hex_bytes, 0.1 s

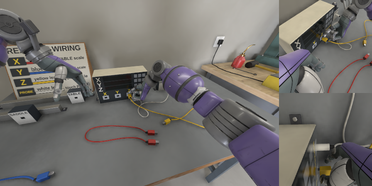R -55 321 456, -91 27 30, 19 95 -26, 7, tips 18 47 121, 21 98 126, 5 40 64, -10 37 58. L -222 206 280, 27 79 -55, -41 -42 -81, 96, tips 15 12 123, 21 -106 124, 4 -106 125, -13 -107 122. Base. Camera 380, 0 58 82, 100 0 0

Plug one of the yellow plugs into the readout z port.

800800800800800800E78800800800800800800800800800800800800800800800800800800000800800800800800800800800800800800800800800800
